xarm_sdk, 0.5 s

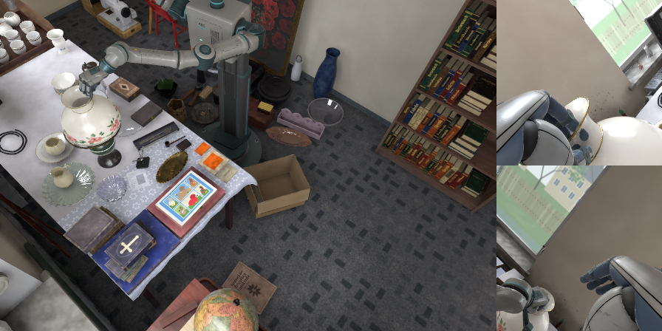R 423 -223 1487, 34 0 -94, 94 0 34, 93, tips 15 -10 122, 21 103 119, 4 105 123, -13 105 119, -28 101 98. L 701 -235 1154, 31 -18 -93, -82 46 -36, 2, tips 17 -41 121, 21 -62 122, 4 -53 122, -12 -55 119, -27 -59 108. Camera 1319 809 2258, -48 -23 -84, -48 88 4
right.set_servo_cartesian([423.2, -222.7, 1487.4, 160.4, -0.1, 90.1])
right.set_gripper_position(850)
right.move_thumb(14.8, -9.7, 122.0)
right.move_index(21.3, 103.4, 119.1)
right.move_middle(3.9, 105.1, 122.9)
right.move_ring(-12.6, 105.4, 119.5)
right.move_little(-28.4, 101.5, 98.4)
left.set_servo_cartesian([700.7, -234.6, 1154.1, -159.1, -0.2, -119.2])
left.set_gripper_position(16)
left.move_thumb(16.7, -40.9, 120.6)
left.move_index(21.1, -62.1, 122.3)
left.move_middle(4.2, -53.1, 121.9)
left.move_ring(-12.4, -54.8, 119.2)
left.move_little(-27.0, -58.9, 107.7)

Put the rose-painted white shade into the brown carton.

right.set_servo_cartesian([421.6, -222.3, 1488.1, 160.3, -0.1, 90.1])
left.set_servo_cartesian([680.0, -172.6, 1211.7, -159.1, -0.3, -120.3])
left.set_gripper_position(0)
left.move_thumb(19.9, -72.1, 101.0)
left.move_index(20.3, -42.9, 115.4)
left.move_middle(4.7, -44.6, 117.4)
left.move_ring(-12.4, -54.6, 119.2)
left.move_little(-26.8, -55.0, 106.8)
